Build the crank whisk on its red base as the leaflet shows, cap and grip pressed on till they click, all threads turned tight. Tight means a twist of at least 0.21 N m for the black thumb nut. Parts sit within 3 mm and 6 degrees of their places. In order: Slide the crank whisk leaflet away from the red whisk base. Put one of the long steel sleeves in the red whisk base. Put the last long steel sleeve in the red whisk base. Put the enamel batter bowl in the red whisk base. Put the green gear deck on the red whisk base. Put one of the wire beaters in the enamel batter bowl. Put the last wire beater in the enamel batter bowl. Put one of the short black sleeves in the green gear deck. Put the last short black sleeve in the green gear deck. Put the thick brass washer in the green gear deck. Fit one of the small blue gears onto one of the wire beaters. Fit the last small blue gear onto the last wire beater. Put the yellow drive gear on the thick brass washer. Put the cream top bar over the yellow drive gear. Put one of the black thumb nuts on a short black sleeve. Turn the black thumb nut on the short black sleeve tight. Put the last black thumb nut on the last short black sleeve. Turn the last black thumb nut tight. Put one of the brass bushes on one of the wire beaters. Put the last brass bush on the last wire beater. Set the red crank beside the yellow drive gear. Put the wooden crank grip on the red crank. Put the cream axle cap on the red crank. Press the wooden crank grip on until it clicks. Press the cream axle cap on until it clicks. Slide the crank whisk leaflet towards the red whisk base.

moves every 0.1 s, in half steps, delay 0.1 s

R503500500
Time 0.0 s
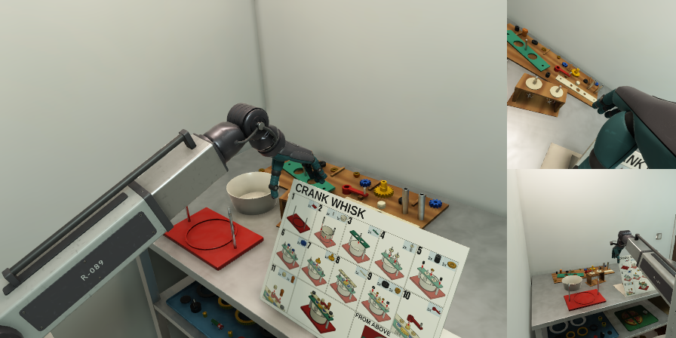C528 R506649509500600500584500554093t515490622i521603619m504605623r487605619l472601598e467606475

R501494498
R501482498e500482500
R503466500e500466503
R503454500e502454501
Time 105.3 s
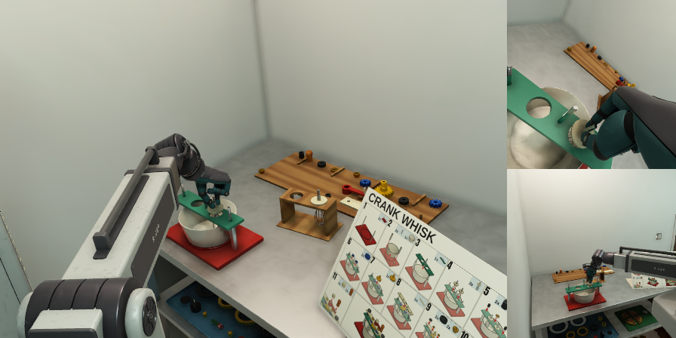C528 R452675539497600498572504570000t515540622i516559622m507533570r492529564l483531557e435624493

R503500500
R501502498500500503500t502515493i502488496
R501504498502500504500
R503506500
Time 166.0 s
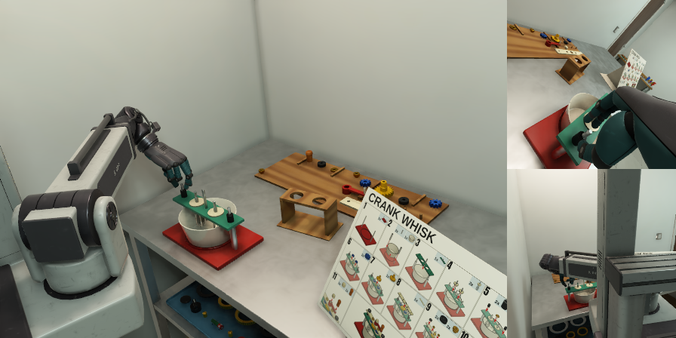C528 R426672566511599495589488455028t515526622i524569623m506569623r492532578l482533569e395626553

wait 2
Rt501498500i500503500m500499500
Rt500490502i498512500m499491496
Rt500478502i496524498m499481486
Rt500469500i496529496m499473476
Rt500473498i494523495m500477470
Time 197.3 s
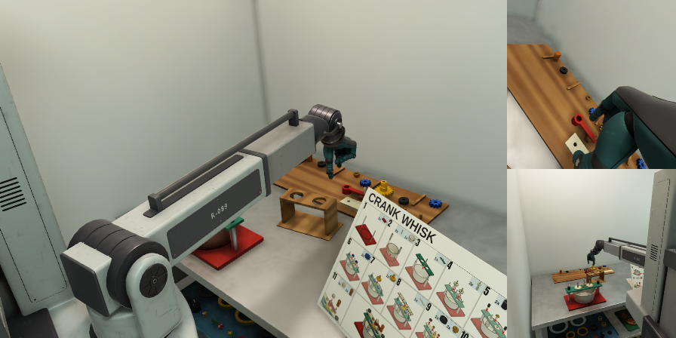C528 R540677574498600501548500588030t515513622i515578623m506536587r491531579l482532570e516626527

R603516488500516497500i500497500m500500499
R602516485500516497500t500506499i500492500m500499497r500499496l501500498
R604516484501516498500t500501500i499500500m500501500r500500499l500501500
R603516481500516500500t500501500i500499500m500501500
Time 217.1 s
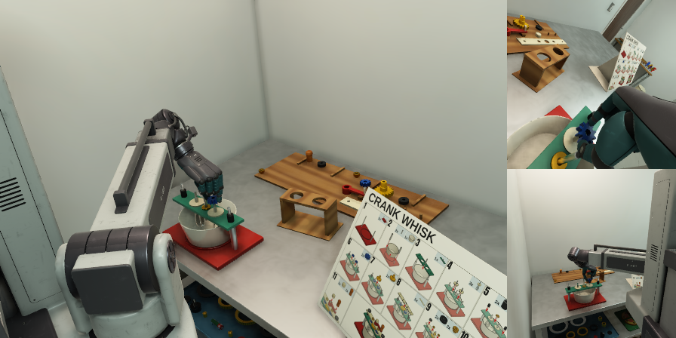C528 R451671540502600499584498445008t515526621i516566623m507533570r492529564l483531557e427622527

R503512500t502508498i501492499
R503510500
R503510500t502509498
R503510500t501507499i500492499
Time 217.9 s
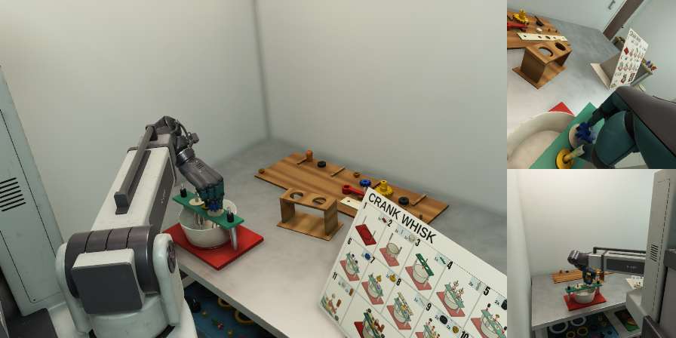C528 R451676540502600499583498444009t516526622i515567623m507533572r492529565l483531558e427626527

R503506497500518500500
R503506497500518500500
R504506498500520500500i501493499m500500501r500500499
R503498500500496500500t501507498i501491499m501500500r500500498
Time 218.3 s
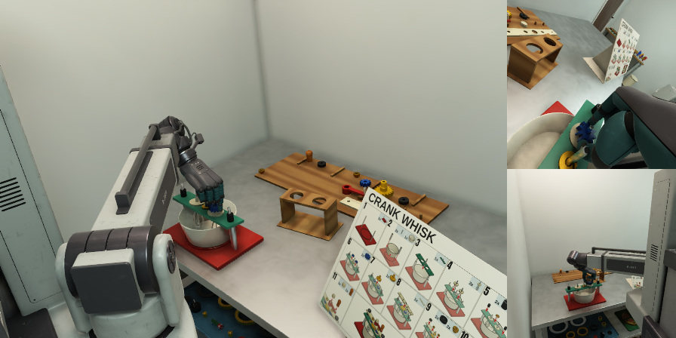C528 R452677539503600499575497434008t516527622i515567623m506533574r492530567l483531559e428627530

R502496501i501490499m500500498r500500497l501500500
Rm500500497r500500496l500500499
Rt500508498m500500497
hold
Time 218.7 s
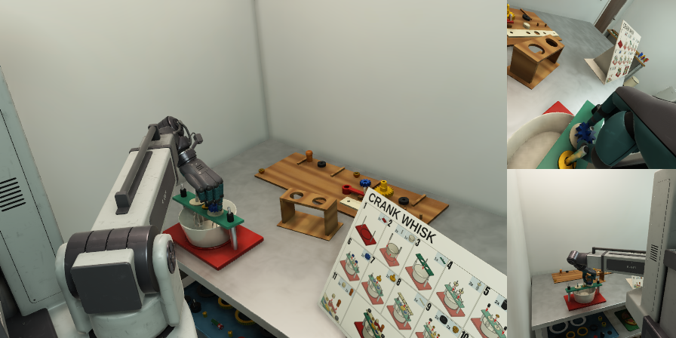C528 R452677539503600499577497437008t516526622i515566623m507533572r492529566l483531558e428627529

hold
R503500500499496502500t501510498i501492499m500500499l501500500
R503500500499482502500t501510497
R503500500500472500500
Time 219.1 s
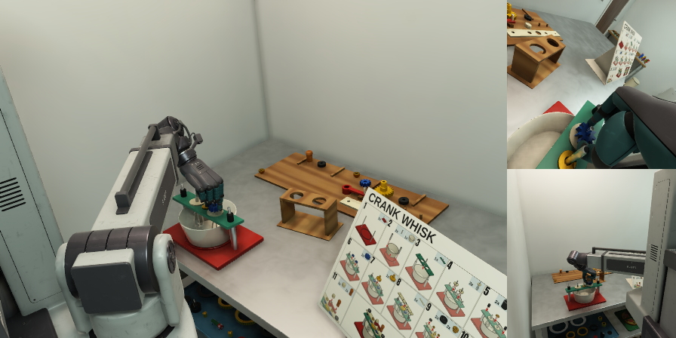C528 R452677540502600499579498439009t515526622i515566623m507533571r492529565l483531557e428627529

R503500500500472500500l501500500
R503500500500480500500t501511497i501491498
R501500498501494498500
R501500498502506501500i501490498
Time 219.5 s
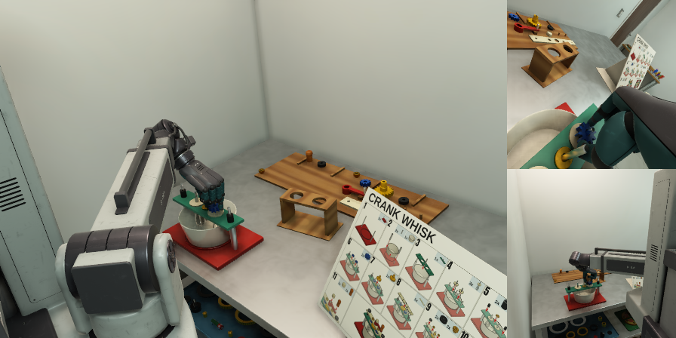C528 R452677540503600499588497453008t515526622i515566623m507533571r492529564l483531557e426627525

R503500500502518501500
R503500500500528500500t501511497
R503500500500534500500i501489498
R503500500500536500500t501512497
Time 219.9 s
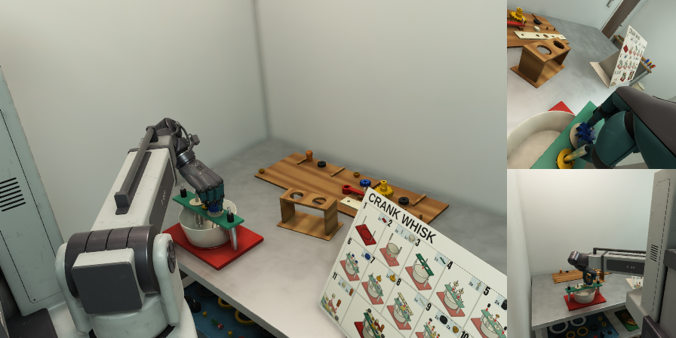C528 R451677539503600499580498441008t515526622i515566623m507533571r492529564l483531557e427627527

R506502499500530500500i502488498m500500499
Ri502486497
Rt502512497
hold
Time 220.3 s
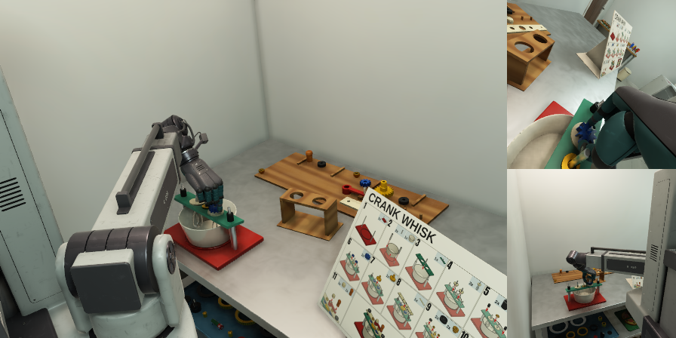C528 R452677539503600499569498428008t515527622i515566623m507533570r492529564l483531557e429627532

hold
hold
R502500501500496500500
R502500501500488500500
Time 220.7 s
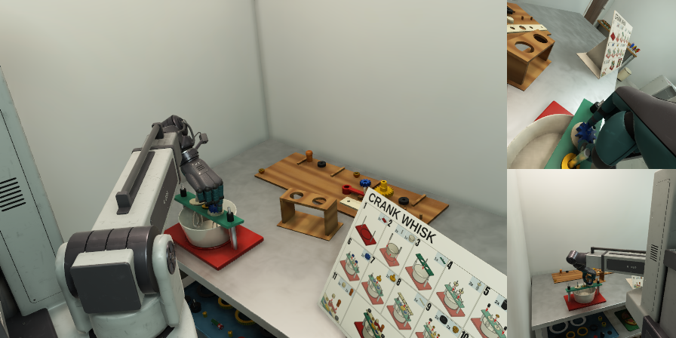C528 R452677539502600499570498428008t515527622i515566623m507533570r492529564l483531557e429627532

R503500500500484500500
R503500500500482500500
R503500500500482500500
R503500500500482500500
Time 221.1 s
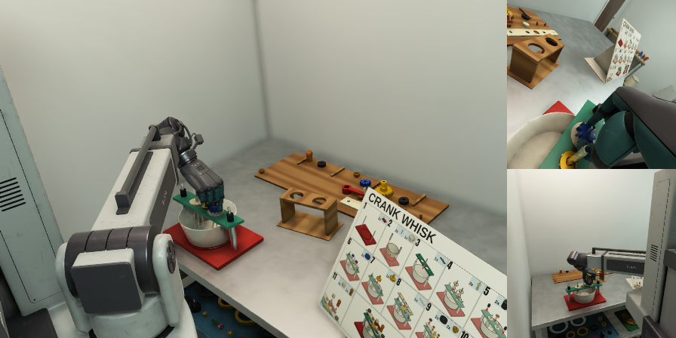C528 R452678540503600500578498437008t515527622i515566623m507533570r492529564l483531557e428627529

R503500500500482500500
R503500500500482500500
R503502500500482500500
R503502500500482500500
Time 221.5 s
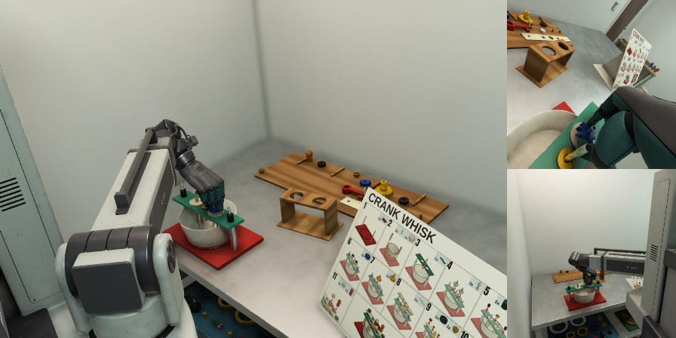C528 R452678540503600500586498449008t515527622i515566623m507533570r492529564l483531557e426627526

R500500500500482500500
R500500500500482500500
R503500500500482500500
R503500500502480501500
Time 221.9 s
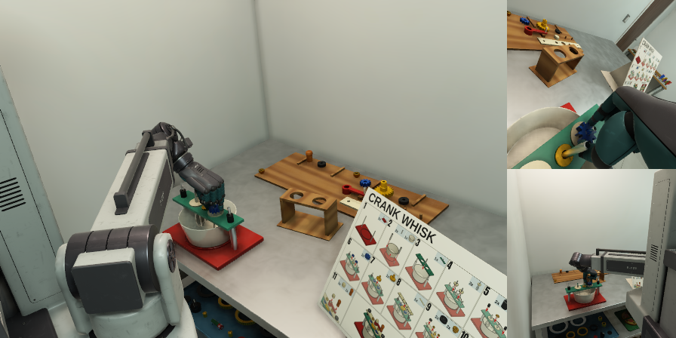C528 R451678540503600500592497461008t515527622i515566623m507533570r492529564l483531557e425627522

R503500500502480501500
R503502500500482500500
R502502501500482500500
R502500501500482500500
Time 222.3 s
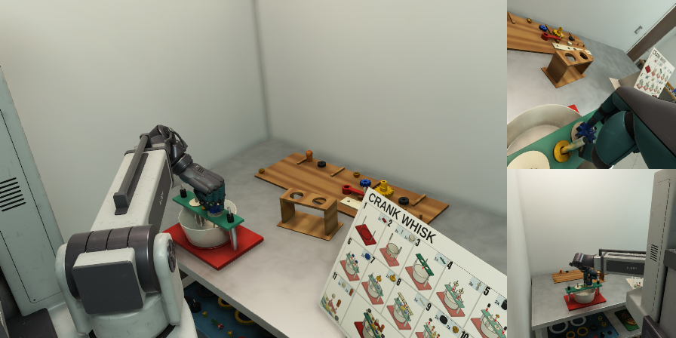C528 R451678540502600500597498474008t515527622i515566623m507533570r492529564l483531557e425628518

R503502500500488500500
R503506500
R503508500
R503500500
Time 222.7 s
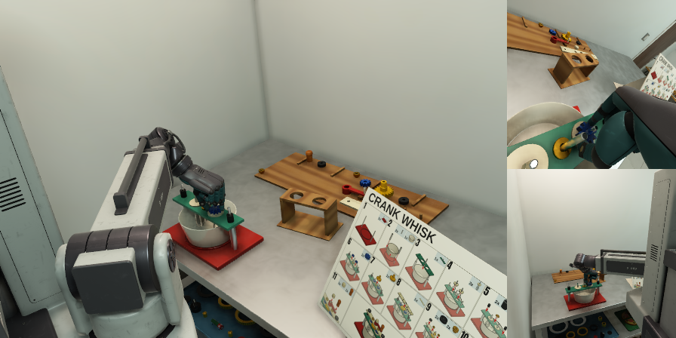C528 R451679540503600501598498481007t515527622i515566623m507533570r492529564l483531557e424628516

hold
hold
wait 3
Rt501511496i502487497
Rt501505498i501494499r500500499
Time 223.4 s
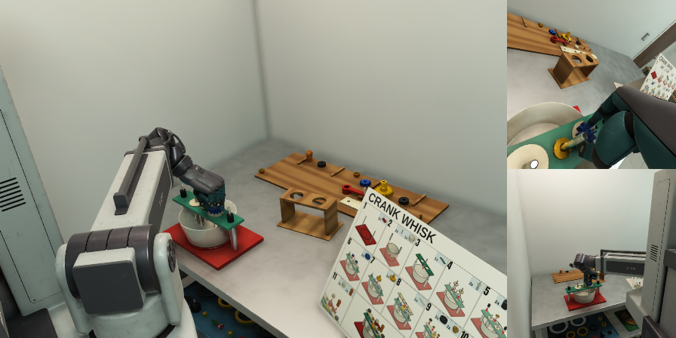C528 R451679540503600501598498481007t515527622i515566623m507533570r492529564l483531557e424628516

Rt500499500i500501500r500500501l501500500
Rr499500500l499500500
Ri500501500r499500500l499500500
Rt500499500r500500499l500500501
Rt500499500i500501500l501500500
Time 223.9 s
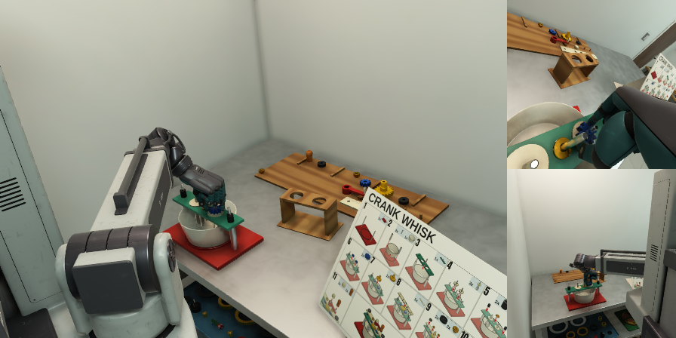C528 R451679540503600501598498481010t515525622i515568623m507533570r492529565l482531557e424628516

Rt500494500i500505500m500500502r500500501l501500501
Rt500493500i500507500m500500506r500500503l500500502
Rt500495500m500500509r500499506l500501509
Rt500499500i500503500m499501507r499501509l500500506
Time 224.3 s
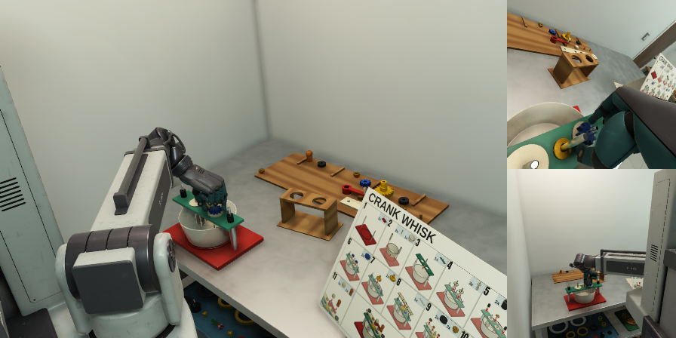C528 R451679540503600501598498481018t515520622i515574623m507533573r492529567l482531558e424628516

R503486500m499501505l500501509
R503468500m500501503r499502506
R503468500m500501503r500501503l500501506
R503484500m500501503r500501503l500501502
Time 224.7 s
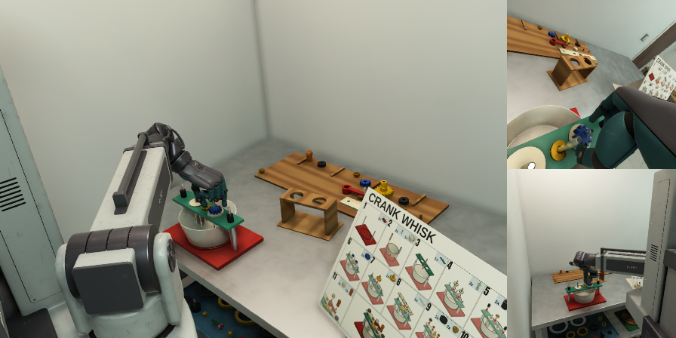C528 R451674540503600501598498481019t515520622i515576623m507533580r491531576l482531567e424625516

Rm500501503l500501502
Rm500501503l500501502
Rt500498500i500501500m500501503
R501486498499498502500t500497500i500502500m500501503
R503466500499496502500m500501503
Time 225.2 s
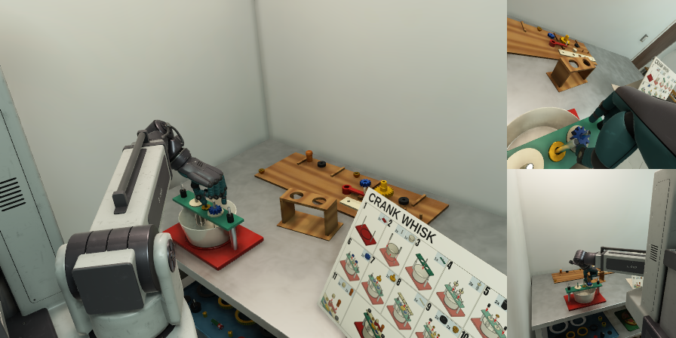C528 R451674540503600501598498481020t515520622i515576623m507535584r491531578l482532570e424624516

R512446502500492500500m500501502
R523438503500486500500
R548450511497480500500
R580476522496472502500
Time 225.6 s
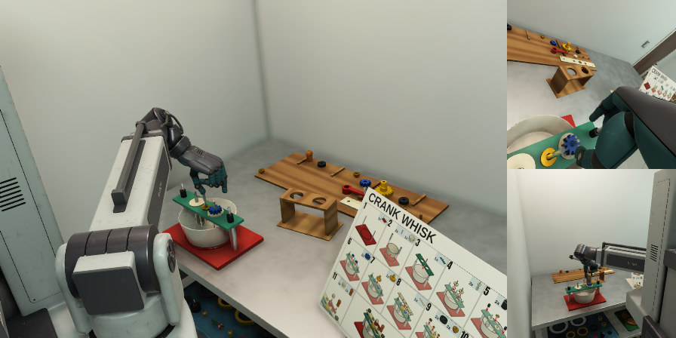C528 R453663541502600500599498487024t515517622i515577623m507536586r491531579l482532570e426616515

R601498528496468502500
R607508530496466499500
R607510533497464497500
R607514536497462497500
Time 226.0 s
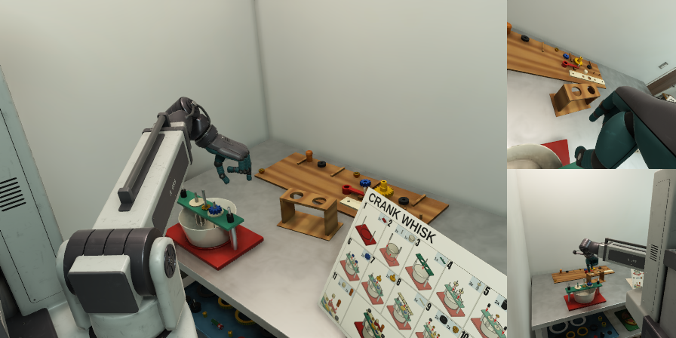C528 R472661546501600497600499509024t515517622i515577623m507536587r491531579l482532570e442614516

R606516538496464499500
R606520540497464497500
R604522544497464497500
R603526545497464497500
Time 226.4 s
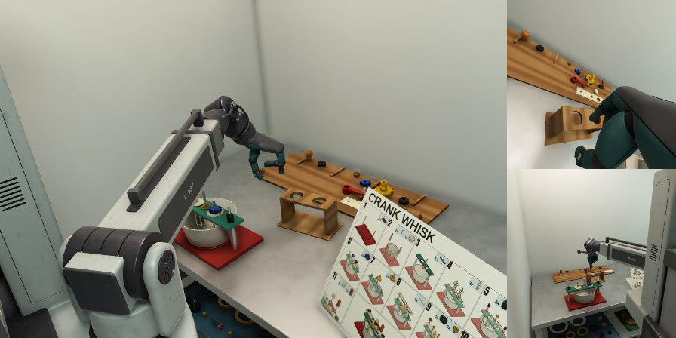C528 R494664554503600493593500536024t515517622i515577623m507536587r491531579l482532570e461616520

R600528548497464497500
R596532550498464496500
R595534552498464496500
R593536553498464496500
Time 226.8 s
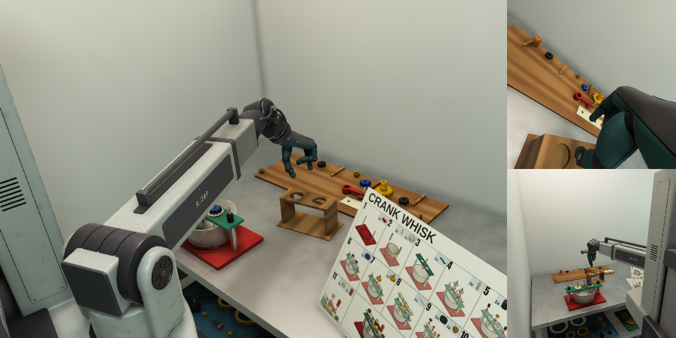C528 R515670565506599491581500559024t515517622i515577623m507536587r491531579l482532570e481620526

R591538556497464497500
R588540559498464496500
R587542558498464496500
R584546558498464496500
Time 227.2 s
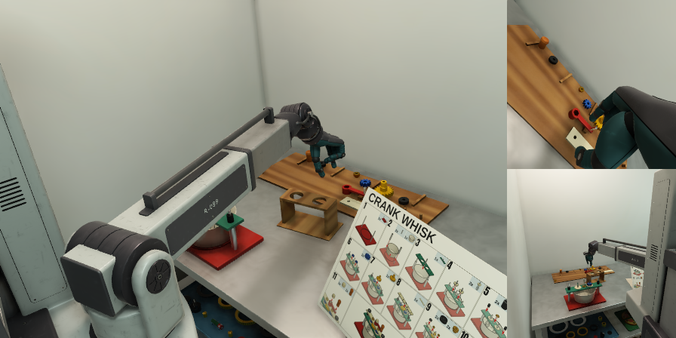C528 R534678577511599491562500578024t515517622i515577623m507536587r491531579l482532570e502627535

R582546561500464497500
R580548563500464497500
R573546559501466496500
R564542552501470496500
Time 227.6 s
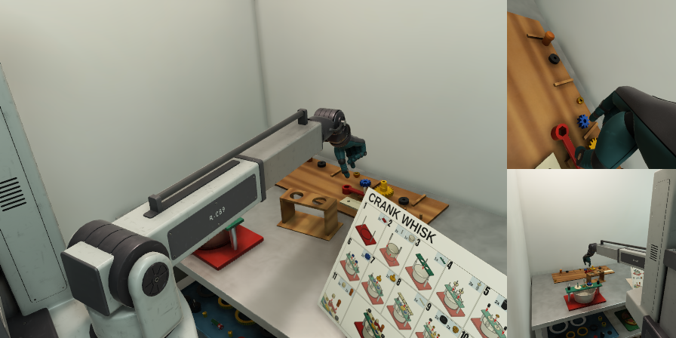C528 R551687590516598492540501592024t515517622i515577623m507536587r491531579l482532570e522635546

R548532539500478497500
R531520525500486497500
R515512513501492498500
hold
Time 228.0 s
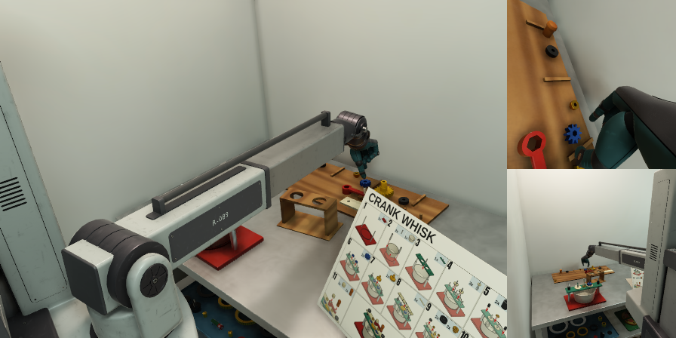C528 R562694599519598494524501597024t515517622i515577623m507536587r491531579l482532570e535641553

hold
hold
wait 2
R498500499
hold
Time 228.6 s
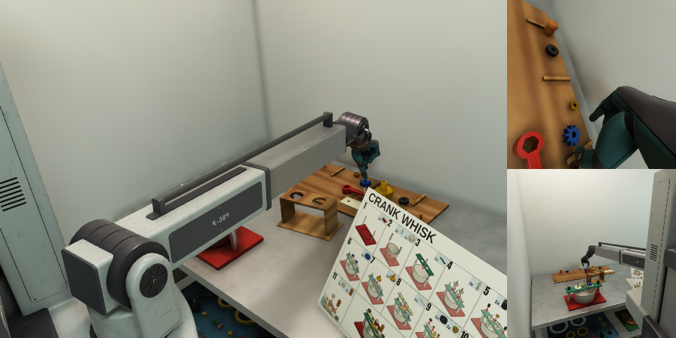C528 R562695599520598495522500597024t515517622i515577623m507536587r491531579l482532570e535642553

hold
R501500498
R503510500
R503524500499502502500
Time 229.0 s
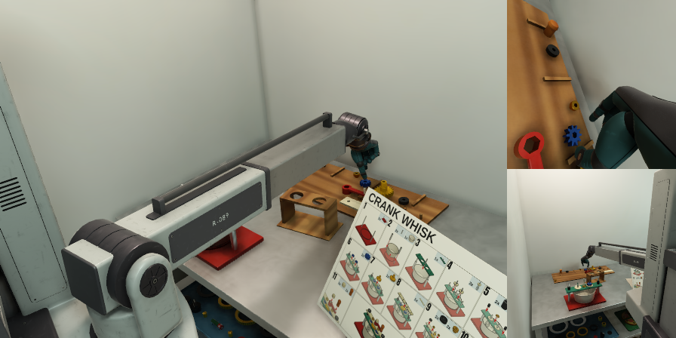C528 R562695599520598495522500597024t515517622i515577623m507536587r491531579l482532570e535642553

R502536501
R502538501
R501528498
R501516498
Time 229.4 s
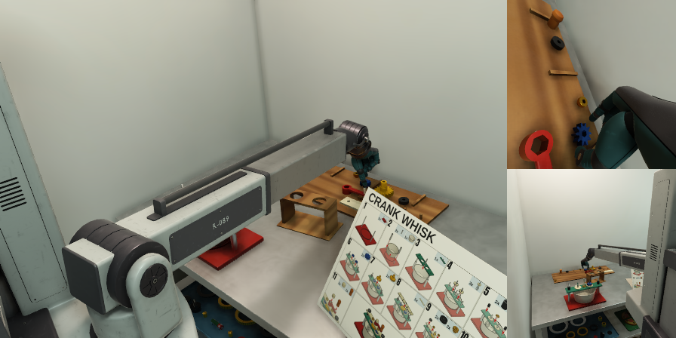C528 R562702600519598494523501597024t515517622i515577623m507536587r491531579l482532570e535647554

R501506498
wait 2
Rt500502500i500498500
Rt500505500i500495500
Ri500495500
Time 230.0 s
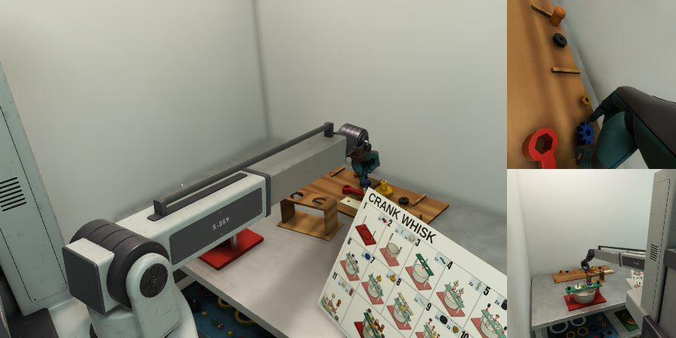C528 R562704600519598495523501597023t515518622i515577623m507536587r491531579l482532570e535650554

Rt500504500
Rt500503500i500496500
Rt500503500
Rt500503500i500497500
Rt500504500i500496500
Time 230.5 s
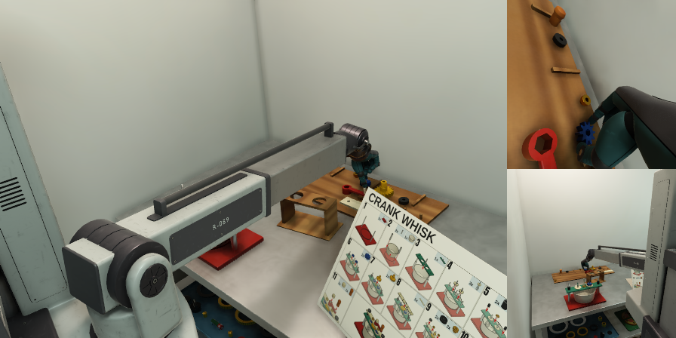C528 R562704600519598495523501597015t515523622i515571623m507536587r491531579l482532570e535649554

Rt500504500
Rt500504500i500496500
Rt500504499i500496499r500500499
Rt501508497i501491498m500499497r500499496l501499497
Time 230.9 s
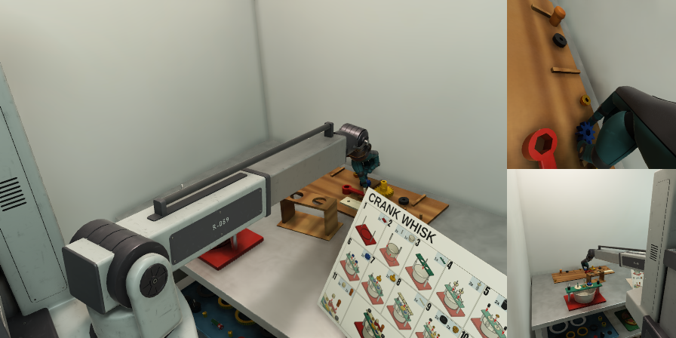C528 R562704600519598495523501597011t515526622i515569623m507536587r491531579l482532570e535649554

Rt501513496i502486497m500498496l502499496
Rm500498496r500499496
Ri502488498m500498496r500499496l502500496
Rm500498496r500499496l501499496
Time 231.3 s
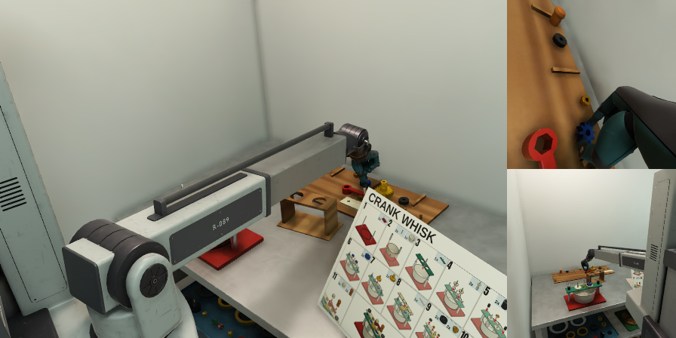C528 R562704600519598495523501597009t515527621i515566622m507534583r491531575l483531567e535649554

Rm500498496r500499496
R501496498m500499496r500499496l501499496
R501480498500502500500m500499496r500499496l501500496
R497460497500504500500m500499496r500499496
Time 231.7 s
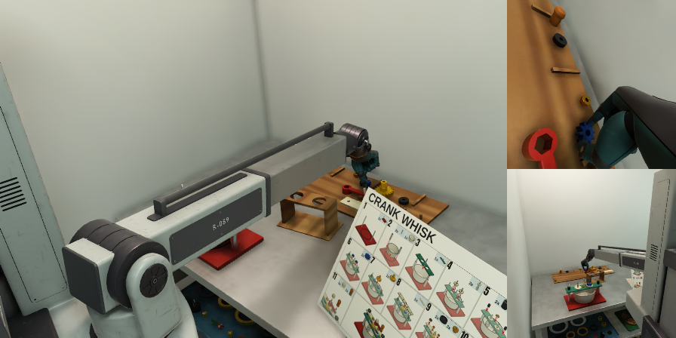C528 R562704600519598495523501597008t515527622i516566623m507532579r492529572l483530562e535649554

R479448491500508500500m500499496r500499496l500500498
R456448482502510501500m500499496r500499496l500500498
R429454473500514500500
R413466468500518500500
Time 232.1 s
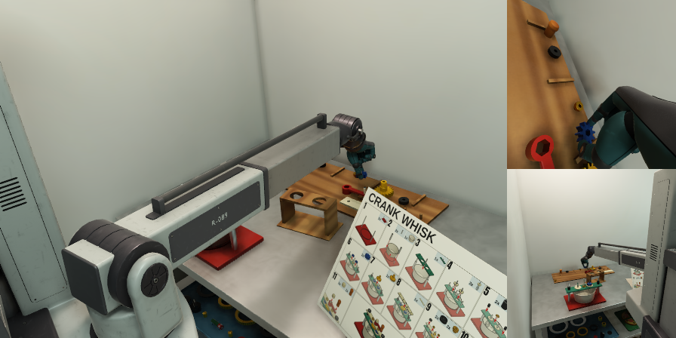C528 R557694598518598494528500596007t515527622i516566623m507531574r492528568l483530558e530641552

R404470466500520500500t502513497m500501498r500500497
R405470464500520500500
R407470465500518500500
R405470464499518502500m500501498r500501498l500501500
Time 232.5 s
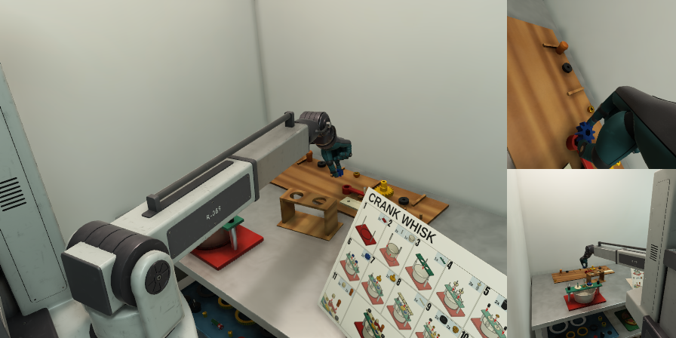C528 R538687591518598492541500591007t515527622i516566623m507532572r492528565l483530557e508635546

R405470464499518502500
R404470466499520502500
R406470467500520500500
R407470465500518500500
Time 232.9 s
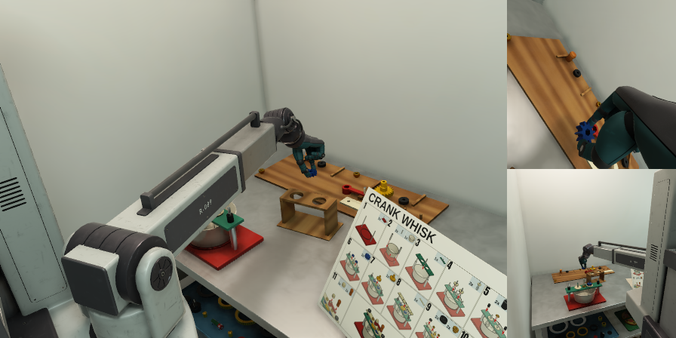C528 R517680583516598490554500584007t516527622i516567623m507533570r492529564l483531556e487629540

R407470465499518502500
R407470465499520502500
R406472467499520502500
R406472467499518502500
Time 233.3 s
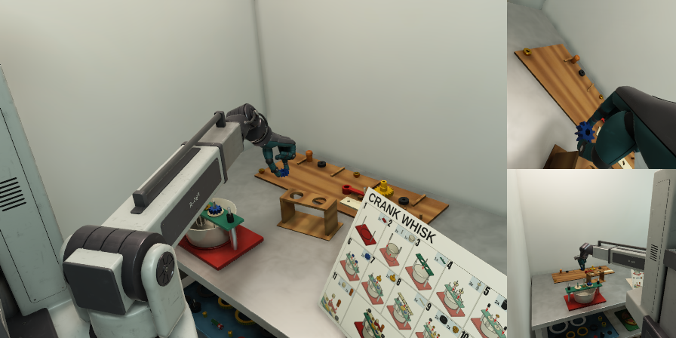C528 R496674575515598488565499576007t516527622i516567623m507533570r492529564l483531556e467624534

R406470467499518502500
R405470464499518502500
R405470464497518503500
R406472467496520502500
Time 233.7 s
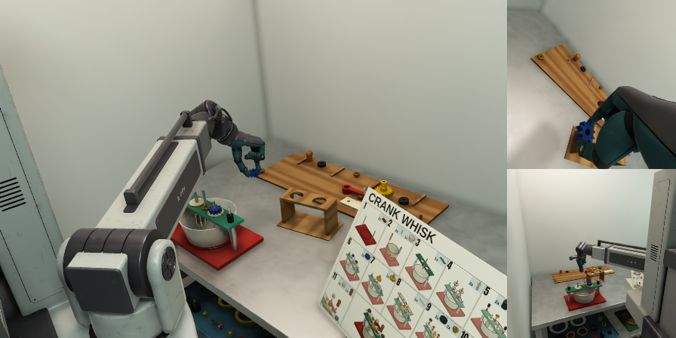C528 R476668568513598486575499566007t516527622i516567623m507533570r492529564l483531556e447619528

R407472468497520500500
R406470467499518502500
R406470467497518503500
R410474468497518503500
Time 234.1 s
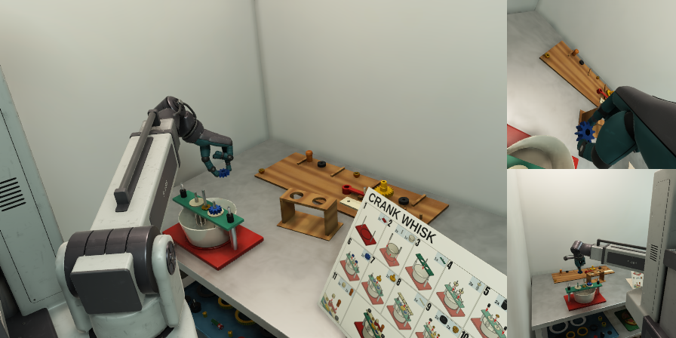C528 R455661560511598484584499555007t516527622i516567623m507533570r492529564l483531556e429614524

R428490475499516502500
R453510482499512502500
R478522492
R496524499
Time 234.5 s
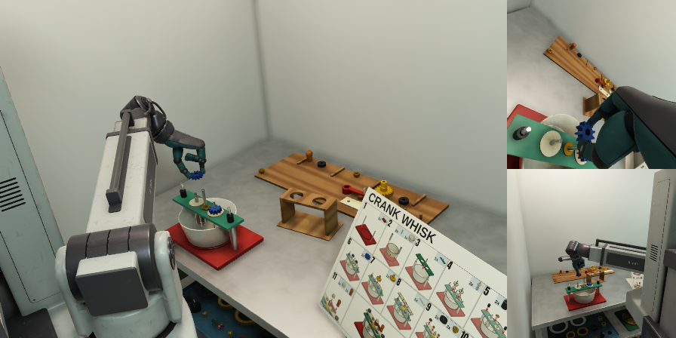C528 R439659554509598483589499545007t516527622i516567623m507533570r492529564l483531556e416612522

R502514501
R503504500499500502500
hold
hold
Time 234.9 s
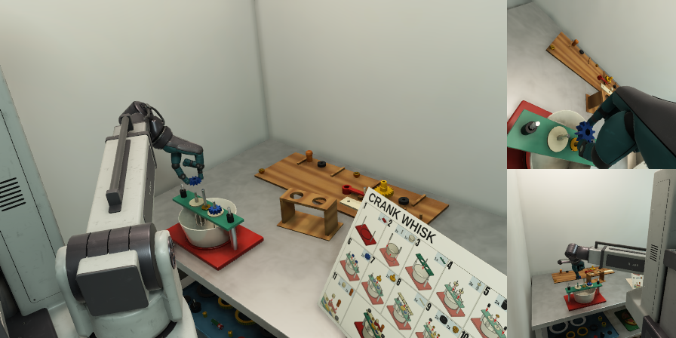C528 R438663554509598482590500544007t516527622i516567623m507533570r492529564l483531556e415615522

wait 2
R504500501
hold
R504498501
hold
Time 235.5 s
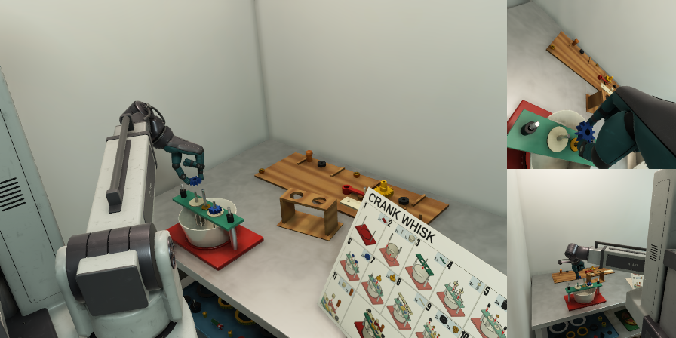C528 R438663554508598482590500544007t516527622i516567623m507533570r492529564l483531556e415615523

hold
hold
R503502500500498500500
R500506500500494500500
R500510500500492500500
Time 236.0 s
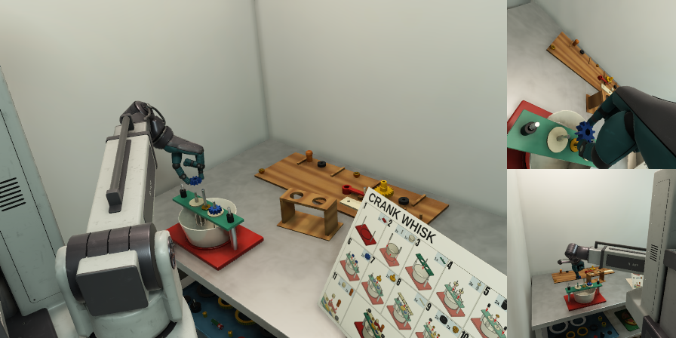C528 R438663554509598482589500545007t516527622i516567623m507533570r492529564l483531556e415615523

R500510500500490500500
R500510500500490500500
R500510500502490501500
R500510500502490501500
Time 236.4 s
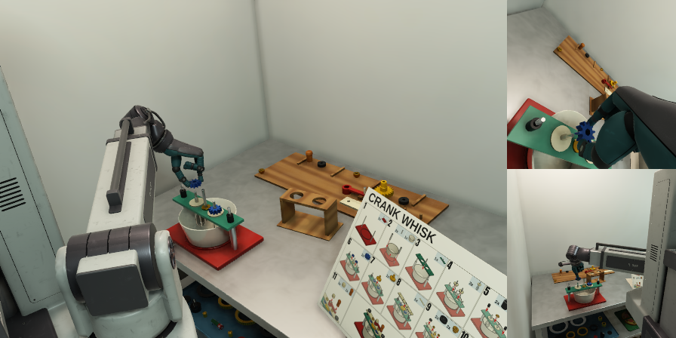C528 R438665555510598483586500552007t516527622i516567623m507533570r492529564l483531556e415616521

R500510500500490500500
R499510502500490500500
R499510502500490500500
R500512500500490500500
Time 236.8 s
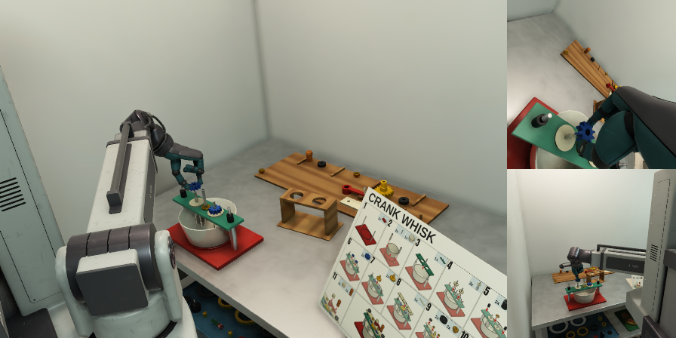C528 R437667555511598484582500558007t516527622i516567623m507533570r492529564l483531556e415618519

R500510500502492501500
R503508500
R503508500500498500500
R503508500
